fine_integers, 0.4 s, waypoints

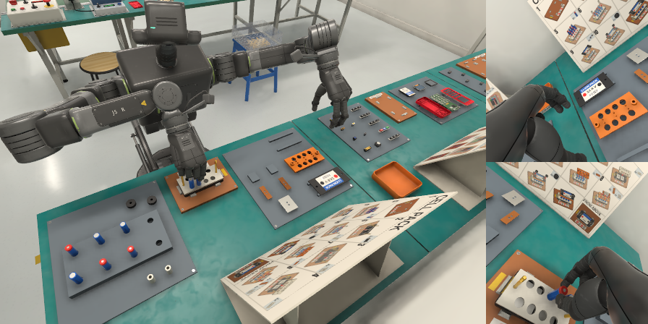R 523 -75 68, 1 0 -100, 100 0 1, 3, tips 15 34 124, 16 58 126, 7 45 63, -10 42 56, -22 42 51. L 553 339 147, 0 0 -100, -100 0 0, 73, tips 15 -3 124, 24 -91 125, 6 -91 125, -10 -41 66, -21 -39 60. Base. Camera 960 -217 639, -55 37 -75, 50 86 5
52337,-7454,6843,22160,22209,147,251,1515,3359,12429,1634,5756,12569,668,4464,6317,-1041,4221,5613,-2191,4194,5110,55325,33859,14741,-22202,22209,-42,7312,1496,-270,12450,2355,-9053,12526,631,-9111,12511,-968,-4056,6564,-2136,-3860,5965,0,0,0

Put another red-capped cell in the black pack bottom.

52260,-7371,6047,22155,22202,150,0,1617,4529,12097,1799,4632,12212,666,4462,6301,-1062,4245,5580,-2124,4106,5186,55334,33864,14735,-22200,22203,-37,7365,1506,-202,12443,2351,-9094,12518,631,-9141,12512,-972,-4056,6509,-2115,-3855,5972,14,-9,-2
